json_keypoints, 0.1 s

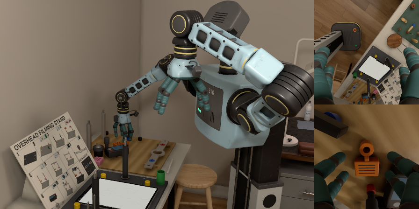R 261 -667 65, 0 0 -100, -30 95 0, 64, tips 19 -40 131, 19 40 131, -19 40 131, -19 -40 131. L 312 233 513, 0 0 -100, 100 0 0, 112, tips 19 66 131, 19 -66 131, -19 -66 131, -19 66 131. Base. Camera 695 1155 820, -31 -91 -29, -95 31 4
{"right": {"points": [261.7, -667.4, 184.8, 273.7, -707.3, 64.7, 248.7, -626.9, 64.9], "thumb": [18.5, -40.5, 130.8], "index": [18.6, 39.9, 131.1], "middle": [-18.6, 39.6, 131.1], "ring": [-18.6, -39.6, 131.2]}, "left": {"points": [312.2, 233.5, 632.7, 377.9, 233.3, 512.6, 246.2, 233.3, 512.8], "thumb": [18.6, 66.1, 131.0], "index": [18.6, -66.1, 131.0], "middle": [-18.6, -66.1, 131.0], "ring": [-18.6, 66.1, 131.0]}, "base": [0.0, 0.0, 0.000]}

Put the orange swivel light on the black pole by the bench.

{"right": {"points": [262.3, -667.7, 182.5, 274.4, -708.5, 62.6, 249.4, -627.8, 62.4], "thumb": [18.6, -40.4, 130.9], "index": [18.6, 40.6, 130.8], "middle": [-18.6, 39.5, 131.2], "ring": [-18.6, -39.9, 131.2]}, "left": {"points": [312.5, 234.1, 632.6, 378.0, 233.8, 512.5, 246.3, 233.8, 512.7]}, "base": [0.0, -0.2, 0.000]}
